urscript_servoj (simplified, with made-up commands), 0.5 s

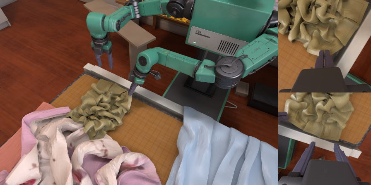R joints -22 67 30 122 74 -106 4, 359 -435 177, 0 0 -100, 25 -97 0, 49. L joints 69 -21 -99 73 57 -68 46, 381 -277 89, 20 -27 -94, -81 -59 0, 3. Torso joints 442. Camera 801 29 766, -52 -32 -79, -52 85 0
right: servoj([-0.3760, 1.1682, 0.5316, 2.1232, 1.2870, -1.8584, 0.0725])
right: rq_move(99)
left: servoj([1.2024, -0.3586, -1.7344, 1.2777, 0.9864, -1.1895, 0.8051])
left: rq_move(247)
set_torso([0.442])

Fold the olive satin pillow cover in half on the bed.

right: servoj([-0.0505, 1.2577, 0.1759, 1.9779, 1.3160, -1.7943, 0.0376])
left: servoj([1.2428, -0.2484, -1.6494, 1.5174, 0.9874, -1.2856, 0.8859])
left: rq_move(241)
